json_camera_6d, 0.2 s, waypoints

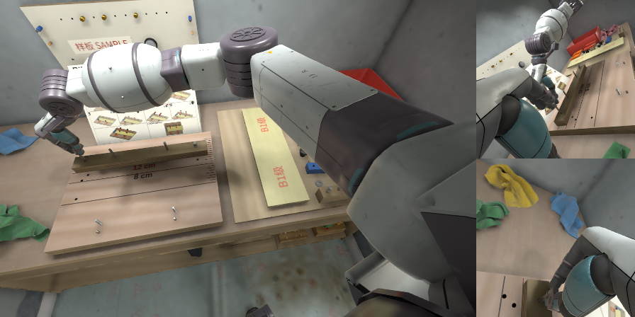R -530 -30 673, -1 59 81, -97 -21 15, 0, tips 22 44 153, 24 70 155, 9 56 79. L -712 95 445, 26 37 89, -71 70 -9, 119, tips 21 14 152, 30 -130 154, 6 -130 154. Base. Head -27 54. Camera 656, 0 -59 -81
{"right": {"position": [-0.530, -0.030, 0.673], "rotation": [-0.256, 0.778, -0.574, -0.967, -0.211, 0.146], "gripper": 0.000, "thumb": [0.022, 0.044, 0.153], "index": [0.024, 0.070, 0.155], "middle": [0.009, 0.056, 0.079]}, "left": {"position": [-0.712, 0.095, 0.445], "rotation": [0.657, 0.611, -0.442, -0.708, 0.701, -0.086], "gripper": 0.119, "thumb": [0.021, 0.014, 0.152], "index": [0.030, -0.130, 0.154], "middle": [0.006, -0.130, 0.154]}, "base": [0.000, 0.000, 0.000], "head": [-0.478, 0.937]}

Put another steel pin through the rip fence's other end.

{"right": {"position": [-0.530, -0.025, 0.682], "rotation": [-0.257, 0.780, -0.571, -0.967, -0.206, 0.152], "gripper": 0.000, "thumb": [0.022, 0.053, 0.150], "index": [0.026, 0.060, 0.152], "middle": [0.009, 0.055, 0.079]}, "left": {"position": [-0.712, 0.095, 0.445], "rotation": [0.657, 0.611, -0.442, -0.708, 0.701, -0.086], "gripper": 0.119, "thumb": [0.021, 0.014, 0.152], "index": [0.030, -0.130, 0.154], "middle": [0.006, -0.130, 0.154]}, "base": [0.000, 0.000, 0.000], "head": [-0.464, 0.938]}
